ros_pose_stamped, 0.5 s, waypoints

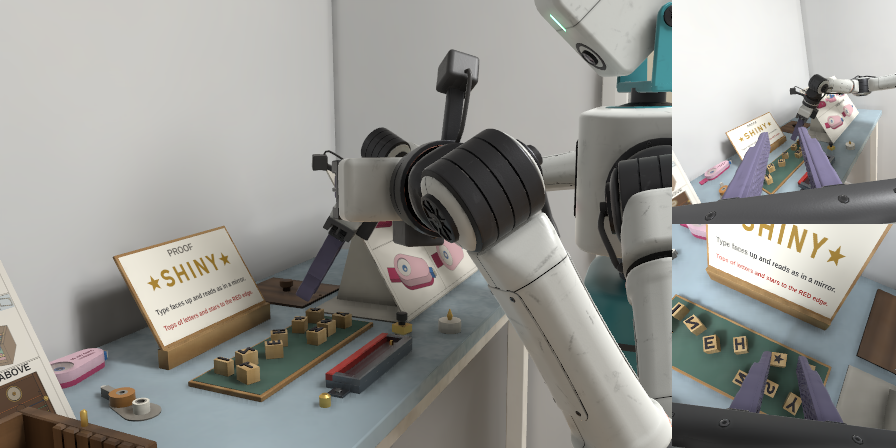R 570 -14 82, 49 11 -86, 22 -97 0, 36. L 317 352 303, 60 -79 -11, -80 -61 -3, 40. Base. Camera 66 996 391, 40 -90 -18, -91 -40 -3
right_pose: {position: {x: 0.5696, y: -0.0143, z: 0.0819}, orientation: {x: -0.959, y: -0.109, z: -0.261, w: 0.030}}
right_gripper: {position: 0.0363}
left_pose: {position: {x: 0.3174, y: 0.3517, z: 0.3031}, orientation: {x: 0.661, y: -0.340, z: 0.605, w: 0.286}}
left_gripper: {position: 0.0404}
base: {forward: 0.0000, left: 0.0000, turn_left: 0.000}

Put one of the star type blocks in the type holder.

right_pose: {position: {x: 0.5832, y: -0.0105, z: 0.0739}, orientation: {x: -0.958, y: -0.107, z: -0.265, w: 0.030}}
left_pose: {position: {x: 0.3176, y: 0.3521, z: 0.3036}, orientation: {x: 0.660, y: -0.341, z: 0.605, w: 0.286}}
